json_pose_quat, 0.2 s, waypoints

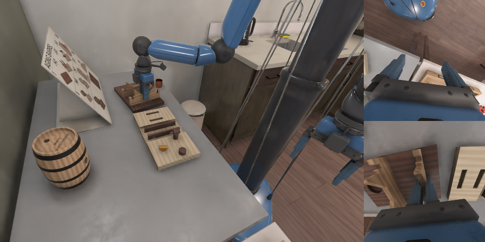R 393 -442 51, -1 0 -100, 6 100 0, 14. L 283 223 158, 12 0 -99, -3 100 0, 94. Base. Camera 763 213 515, -54 -56 -63, -77 63 9
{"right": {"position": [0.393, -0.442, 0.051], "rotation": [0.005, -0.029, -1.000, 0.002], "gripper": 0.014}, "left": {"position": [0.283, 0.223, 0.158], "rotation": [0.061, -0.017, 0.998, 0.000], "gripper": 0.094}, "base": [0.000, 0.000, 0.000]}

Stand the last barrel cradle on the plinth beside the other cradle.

{"right": {"position": [0.393, -0.441, 0.041], "rotation": [0.006, -0.029, -1.000, 0.001], "gripper": 0.000}, "left": {"position": [0.284, 0.223, 0.158], "rotation": [0.060, -0.017, 0.998, 0.000]}}
